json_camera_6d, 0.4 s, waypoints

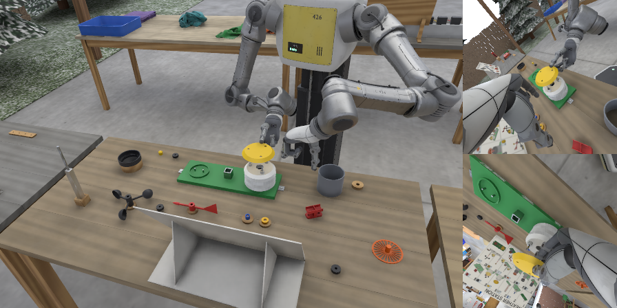R 111 -38 1206, -31 45 -84, 3 89 46, 0, tips 17 41 133, 25 56 135, 7 56 134, -11 47 60. L 206 18 1012, 7 79 61, 81 31 -50, 59, tips 10 1 134, 16 -102 136, 7 -47 80, -11 -43 71. Base. Camera 847, -7 -80 -59
{"right": {"position": [0.111, -0.038, 1.206], "rotation": [-0.949, -0.121, 0.290, 0.029, 0.885, 0.464], "gripper": 0.000, "thumb": [0.017, 0.041, 0.133], "index": [0.025, 0.056, 0.135], "middle": [0.007, 0.056, 0.134], "ring": [-0.011, 0.047, 0.060]}, "left": {"position": [0.206, 0.018, 1.012], "rotation": [0.582, -0.530, 0.616, 0.810, 0.309, -0.499], "gripper": 0.059, "thumb": [0.010, 0.001, 0.134], "index": [0.016, -0.102, 0.136], "middle": [0.007, -0.047, 0.080], "ring": [-0.011, -0.043, 0.071]}, "base": [0.000, 0.000, 0.000]}

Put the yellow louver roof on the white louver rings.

{"right": {"position": [0.117, -0.013, 1.220], "rotation": [-0.952, -0.115, 0.284, 0.028, 0.890, 0.455], "gripper": 0.000, "thumb": [0.010, 0.060, 0.125], "index": [0.024, 0.048, 0.132], "middle": [0.006, 0.050, 0.131], "ring": [-0.011, 0.047, 0.060]}, "left": {"position": [0.206, 0.022, 1.003], "rotation": [0.567, -0.524, 0.635, 0.820, 0.290, -0.493], "gripper": 0.059, "thumb": [0.010, 0.001, 0.134], "index": [0.017, -0.103, 0.136], "middle": [0.007, -0.047, 0.080], "ring": [-0.011, -0.043, 0.072]}, "base": [0.000, 0.000, 0.000]}
